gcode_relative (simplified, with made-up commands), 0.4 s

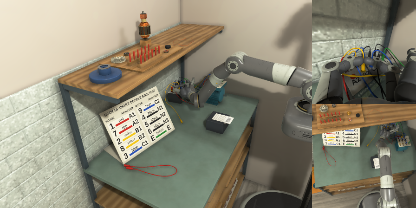R 895 -280 124, 81 -58 1, -58 -81 -1, 0, tips 0 -13 158, 30 120 161, 0 8 161, -30 117 164. Base. Camera 160 1200 910, 47 -73 -49, -86 -51 -6

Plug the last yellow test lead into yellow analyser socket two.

G91 G1 X-2.1 Y0.4 Z-14.0
M100 (thumb) 0.0 1.3 -0.3
M100 (index) 0.0 -5.8 3.7
M100 (middle) 0.0 -3.1 -2.8
M100 (ring) 0.0 -1.4 1.2
